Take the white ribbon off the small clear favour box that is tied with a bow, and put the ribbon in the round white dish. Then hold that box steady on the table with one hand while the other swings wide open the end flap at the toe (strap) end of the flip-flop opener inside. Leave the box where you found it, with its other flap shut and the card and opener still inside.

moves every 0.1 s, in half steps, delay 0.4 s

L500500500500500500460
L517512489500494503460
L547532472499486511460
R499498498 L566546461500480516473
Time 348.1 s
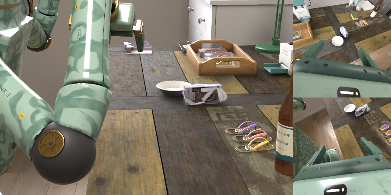C519 R479559499510564576599505483110e464579413 L476546618573558464449511415110e409581651

L571550457500476516500
L569548455499476514500
L570548452499478514500
L562542459500482513500
L547532469501486510500e524418516
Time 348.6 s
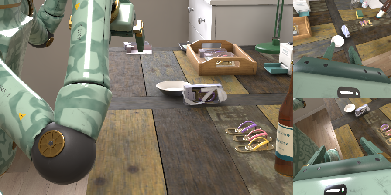C519 R479559499510564576599505483110e464579413 L487554612571564472458507409044e412579652

L535524476498488507500e532450504
L532522479498488507500e550496492
L545530473499486508500
L560538463499482511500
L567546455502480514500
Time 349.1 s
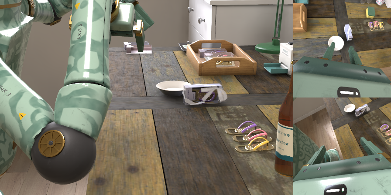C519 R479559499510564576599505483110e464579413 L502565603567573485475503403044e420560657

L568548454502478514500e600510445
L568548454500478516500e587488451
L567548455500476516500e580476452
L568548457500476516500e576474447
L568550457500476516500e571472441
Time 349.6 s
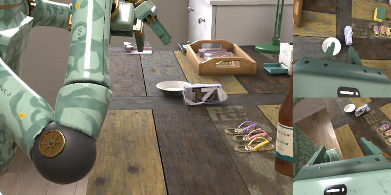C519 R479559499510564576599505483110e464579413 L517575595560580494491500400044e442565649

L551538468501482510500e551478452
L524516485501492504500e525490477
L505504496e506498495
hold
hold
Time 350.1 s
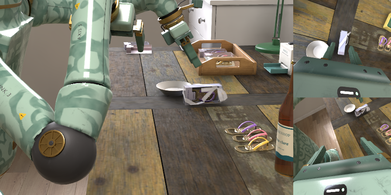C519 R479559499510564576599505483110e464579413 L535589583547588506512500401044e464560635

hold
L480514498499498498500e491496510
L462530495e483492520
L454536494500496500500e483494520
L458538493498496501500e486496517
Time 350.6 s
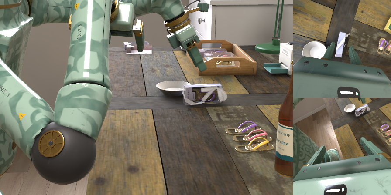C519 R479559499510564576599505484110e464579413 L537590582546588507514500401044e467558631

L472536495e489498512
L483530498e492502506
L492526499
L497524500
L500516500
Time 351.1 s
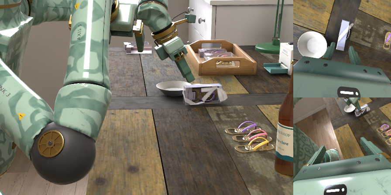C519 R479559499510564576599505483110e464579413 L529597581547588508517500401044e463557635

hold
hold
L499498498500500500495
hold
L500498500500500500495
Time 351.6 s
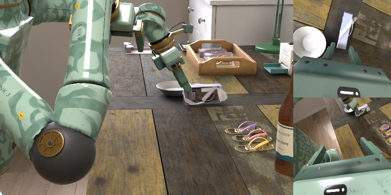C519 R479559499510564576599505484110e464579413 L527604581546588508517500401044e462559636

hold
L498498501500500500495
hold
L499498498500500500495
hold
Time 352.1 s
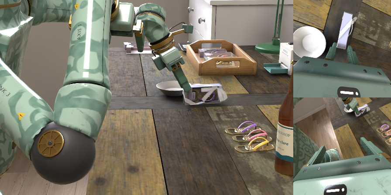C519 R479559499510564576599505483110e464579413 L527604580546588508517500401034e462559636

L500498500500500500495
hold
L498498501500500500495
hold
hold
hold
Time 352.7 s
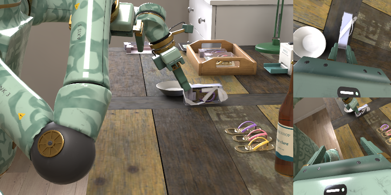C519 R479559499510564576599505483110e464579413 L527604580546588508517500401025e462559636

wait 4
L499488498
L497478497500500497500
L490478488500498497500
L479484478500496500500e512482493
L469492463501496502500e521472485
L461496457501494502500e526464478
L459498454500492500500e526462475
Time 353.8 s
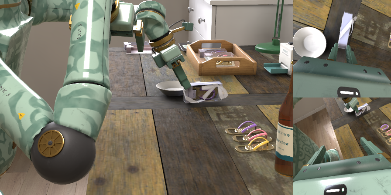C519 R479559499510564576599505484110e464579413 L527602580547588508517500401025e463558636

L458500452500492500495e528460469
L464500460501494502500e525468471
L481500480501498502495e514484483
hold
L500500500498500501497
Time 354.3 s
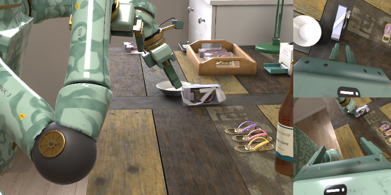C519 R479559499510564576599505484110e464579413 L519600571547588510522500402020e468550632

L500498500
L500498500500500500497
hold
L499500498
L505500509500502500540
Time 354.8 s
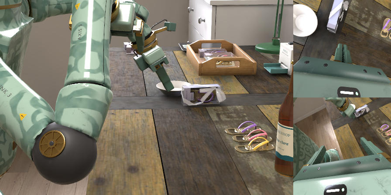C519 R479559499510564576599505484110e464579413 L515600565546588511524500403004e471546628

L520498530500506500540
L534498547500508500540
L541498552500510500511
L537500547500508500500
L529504538500506500500
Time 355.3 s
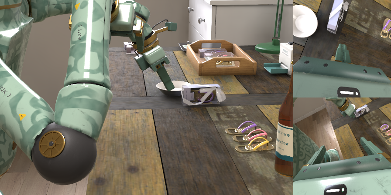C519 R479559499510564576599505483110e464579413 L516600566546588511523500403016e471547628

L520514525500504500500
L512522511
L505520503
L502510499
L500502500
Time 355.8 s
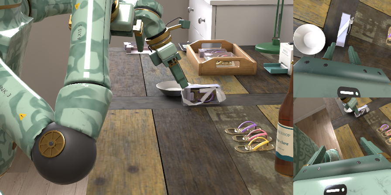C519 R479559499510564576599505483110e464579413 L525601579546588508517500401042e464548636

hold
hold
L497500500500500500493
hold
L500498500500500500493
L500498500
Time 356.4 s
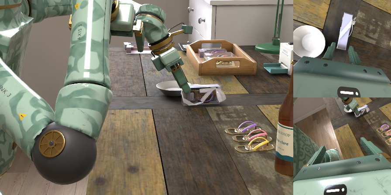C519 R479559499510564576599505484110e464579413 L526605580546588508516500401042e464550636

L499498498500500500493
hold
L498498501500500500493
L498494501
L500488500499500498493
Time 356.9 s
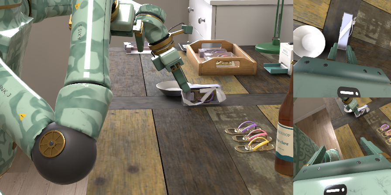C519 R479559499510564576599505484110e464579413 L526605579546588508516500401025e464550636

L499482498
L497482497
L488486489
L478490474500496500500
L469494463500494500500
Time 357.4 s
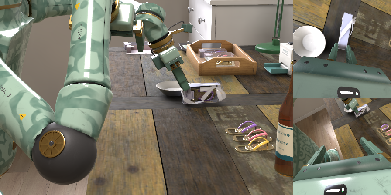C519 R479559499510564576599505483110e464579413 L526603579546588507516500401025e464550636

L464496457500494500500
L463498455500492500500
L461500457500492500500
L461500457500492500500
L463498455500492500500e529476460
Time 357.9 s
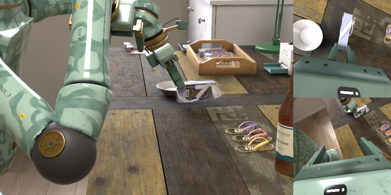C519 R479559499510564576599505483110e464579413 L521601573546588508519499402025e466548634

L462498454501492502500e531466456
L460498455501494502500e528466453
L463500458500494500500e526474453
L467502460500492500500e524480451
L474506469e518486462
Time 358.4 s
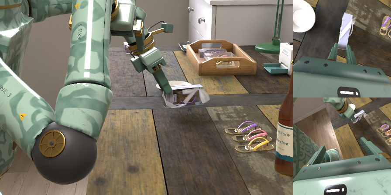C519 R479559499510564576599505483110e464579413 L512601561546588512526499404025e473546626

L486510483e509490480
L495512497e502498490
L498514501500500500515
L500512500
hold
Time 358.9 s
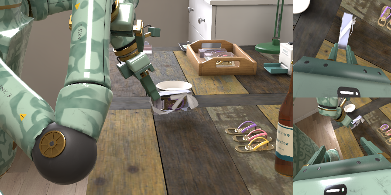C519 R479559499510564576599505484110e464579413 L504602551545588515531500405025e479539613

hold
hold
hold
hold
hold
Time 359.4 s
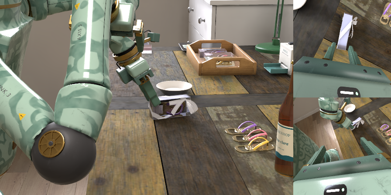C519 R479559499510564576599505483110e464579413 L504605551545588515532500405040e480540612

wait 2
L507474502
L514452504500496500493
L517458504498484501500
L515480503498470501500
L517494502497464500495
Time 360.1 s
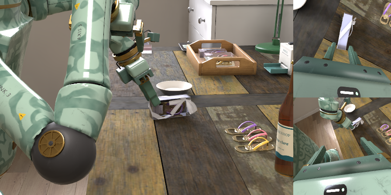C519 R479559499510564576599505483110e464579413 L504604551545588515531500405040e480540612

L518496500497462500500
L520498502497460503500
L518498500497462503500
L517498502496462501500
R501502504500502500460 L517498502497462500500
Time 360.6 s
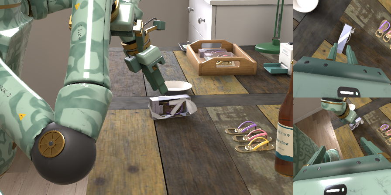C519 R479559499510564576599505483110e464579413 L508597552540589522551498414028e480536610

R516518523498516501460 L518500500498462501500
R534538544494530502460 L518500500497462503500
R545546554493536504474 L518498500496462501500
R545548554493538504500 L518498500497462500500
R544548552494538502500 L517498499498462501500
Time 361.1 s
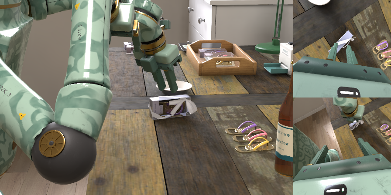C519 R480559500511564576598505481080e464579413 L513597552529590532578497438028e482537604

R544546552494538502500 L517498499497462503500
R543546555493538504500e535490549 L517498499496462501500
R542546556493538504500e538474546 L517498499496464501500
R539544556494538502500e543456545 L517498499497464500500
R535540557494538502500e550424547 L517498499498462501500e504494476
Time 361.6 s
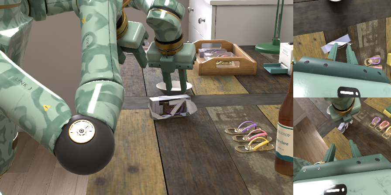C519 R491572514532569565587506451044e470580422 L518597552514592537595498470028e484539598

R528534562493538504500e553396557 L517500499497462503500e504494476
R524530566493536504500e547392578 L519498497496462501500
R518526571494536502500e535408598 L516498497497462500500
R515522574494536502500e524428613 L516498497497464500500
R511518576494534502500e510440622 L510498497497478500500
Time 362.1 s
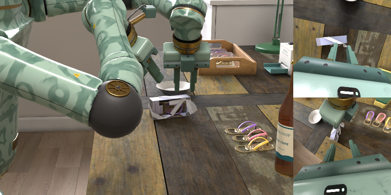C519 R502585529548575546565505424044e481571435 L523597552499593537600499505028e486540592

R508516572494532502500e498450613
R504508546496520501500e493468573
R500502516498508501500 L498498501
hold
hold
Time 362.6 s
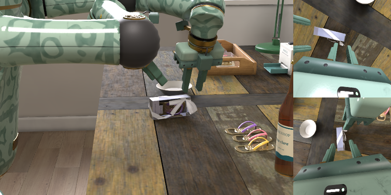C519 R506591548557578524538501407044e489549461 L527597551489594532595500532028e486541587

R498498501
hold
R498498501
R497496500
hold
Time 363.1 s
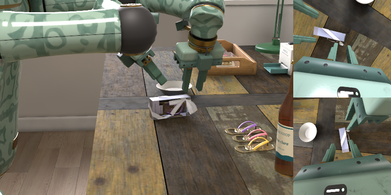C519 R507592552558579519532500405044e489545470 L527597551489594532595500532028e486541587

R497498500
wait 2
R491522495500502500500e500496500 L499514496
R484544487e500490500 L498528491
R483550486498502501500e500492500 L496534493
R485544489500502503500e500494503 L497528497
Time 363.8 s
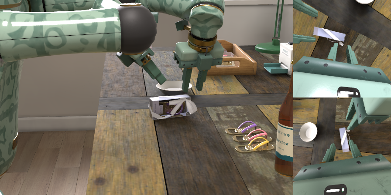C519 R506592552558579520532500405044e489544471 L527597551489594532595500532028e486541587

R491538495e499494506 L497524500500502500500
R496530498e498494510 L497522503
R500516500e498496507 L497522505
R498504501500500500500 L495518507
R499500498 L498510504
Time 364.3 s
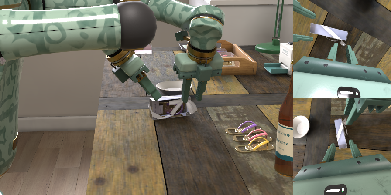C519 R503603549558580518530500405044e489543471 L527604550489594532595500531028e487545586

R499500498 L498504501
hold
hold
hold
R497498500
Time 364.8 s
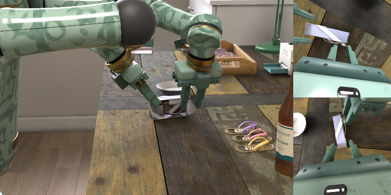C519 R503606549558580518530500405044e488542472 L527608551489594533595500531028e486548587

R497496500500500500493e498488504
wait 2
R498498501500500500493
hold
R500498500500500500493
hold
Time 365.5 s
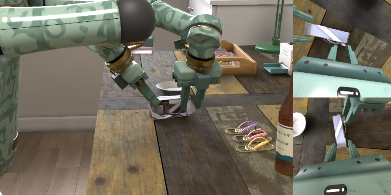C519 R503606549558580518530500405037e488541472 L526608551489594533595500531028e486548587

R499498498500500500493
hold
R498498501500500500493
hold
hold
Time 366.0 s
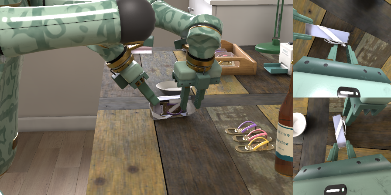C519 R503606549557580518530500405025e488541472 L526608551489594533595500531028e486549587

hold
R499500498 L498498504
L497498505500500500497
L498498504
L498498501502500499497
hold
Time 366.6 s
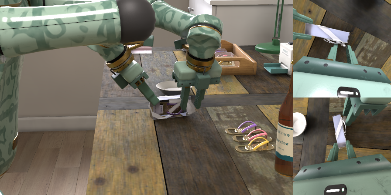C519 R503606550557580518530500405025e488540472 L526608551489594533595500531028e486549587

L500500500500500500497
hold
L499498498500500500497
L497498500
L498498501500500500497
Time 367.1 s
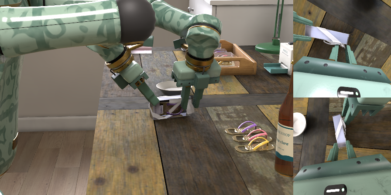C519 R503606549557580518530500405025e488541472 L526608552490594533595500531019e486548588

hold
L500498500500500500497
hold
L499500498500500500497
hold
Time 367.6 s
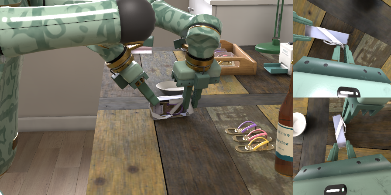C519 R503606549557580518530500405025e488541472 L526608552489594533595500531013e486548588

L497498500500500500497
hold
hold
L500500500
hold
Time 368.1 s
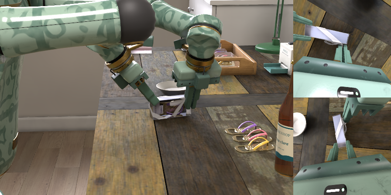C519 R503606549557580518530500405025e488541472 L526608552489594533595500531001e486548588

L500500500500500500508
hold
hold
L497498500
hold
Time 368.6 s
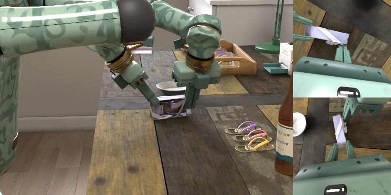C519 R503606549557580518530500405025e488541472 L526608552489594533595500531001e486548588

hold
hold
R498496501 L503490497496500498500
R498494501e498484504 L506482495495500497500
R500492500e497478505 L506478495493500498500
Re497478505 L506478495493500498500
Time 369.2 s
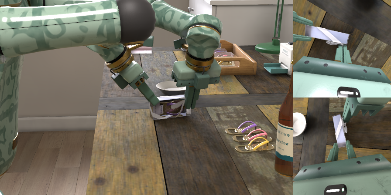C519 R503606549557580518530500405025e488541472 L526608552489594533595500531002e486548588

L509480498492500496500
R497498500 L510482502489500496500
L509482505489500496500
L508482506489500496500
L506486511486500496500
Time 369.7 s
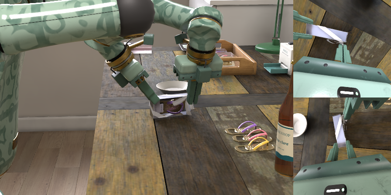C519 R503605549557580518530500405025e488537473 L528604551491595528595500531002e486547589

L503490513486500496500
L502492514486500496500
L500492516486500496500
L498494520486500496500
L498496520489500496500
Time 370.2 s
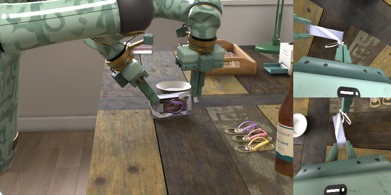C519 R503605549558580518530500405025e488536473 L530600552494598518595500531002e485546596

L495498519492500496500
L494498518493500498500
L494500518494500499500
L494500521494500499500
L493502519496500498500
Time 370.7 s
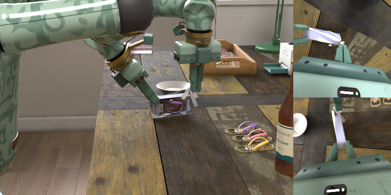C519 R503605549557580518530500405025e488536473 L530599557498600506595500531002e483549606

L491502518496500498500
L490504516496500498500
L489506515
L492504509497500500500
hold
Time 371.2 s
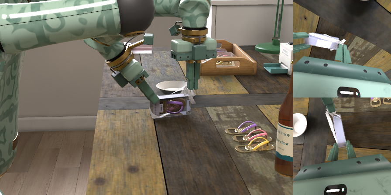C519 R503605549557580518530500405025e488536473 L529599562500600501595500531002e480551613

hold
hold
hold
L497498500
R500496500 L487502503
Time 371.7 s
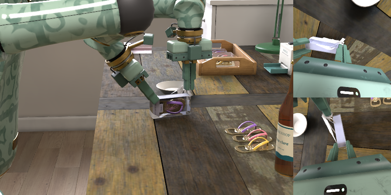C519 R503605549557580518530500405025e488536473 L527601565501600498595500531001e477553618

R500492500e497486505 L478506508496500498500
R499490498e497478503 L474508506493500498500
R499488498e495478504 L473508505492500499500
R500488497 L473510502492500499500
R500486497 L474508500490500498500
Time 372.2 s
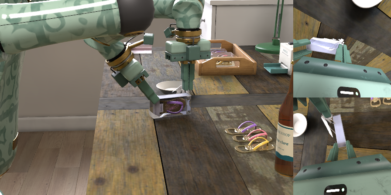C519 R503604549557580518530500405025e488536473 L525601566501600498595500531001e477553618

R499484496 L472510500490500498500
R499482496 L473510499490500498500
R499480498 L472510497493500498500
R500480497 L473508496496500498500
R500480497 L473508496496500498500
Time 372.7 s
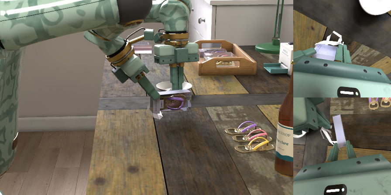C519 R503601549557580518530500405025e487532473 L519604567503599490595500531001e472558626

R499478496 L473508496496500501500
R499478496 L482504497
R499478496
R500486497
hold
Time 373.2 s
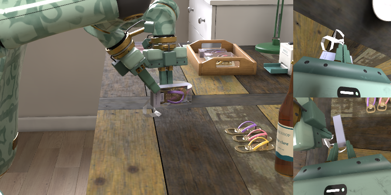C519 R503597548557580518530500405025e486529472 L512607566505599485595500531001e467562631

hold
hold
L500498500499500498500
hold
hold
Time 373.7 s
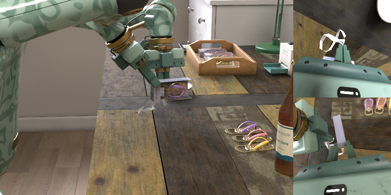C519 R503593548557580518530500405025e486526470 L510607566505599484595501531001e466563631

hold
hold
L501496520502502499500
L502492540503504497500
R500498500 L503488547502504496500
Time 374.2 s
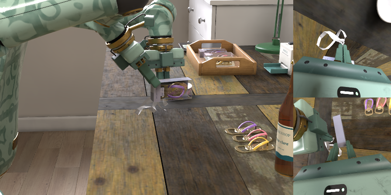C519 R503593548557580518530500405025e486526470 L510607566505598483595500531001e466563632

L503486544502506496500
L507474543503510497500
R499502498 L513462544505514496500
R499514498 L516452541506516492500
R499530498 L519446539505516491500
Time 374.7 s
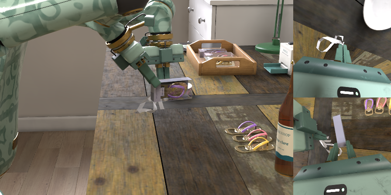C519 R504593548557580518530500405025e486526470 L511605574507599485596498528001e462561636

R500538500 L521442537505518491500
R498536501 L521442537506518492500
R498530501 L519444539506518492500
R497524500 L520448540505516491500
R499518498 L521460547505518491500
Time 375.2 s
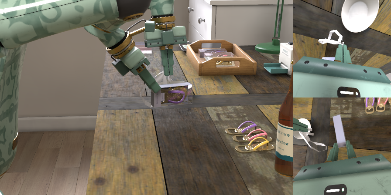C519 R504598547557580518530500405025e487529470 L515594585511599487599491515001e459554640

R499516498 L523470556505518491500
L524480560507518489500
L523486559507516489500
L515492537503510495500
L506496513502504499500
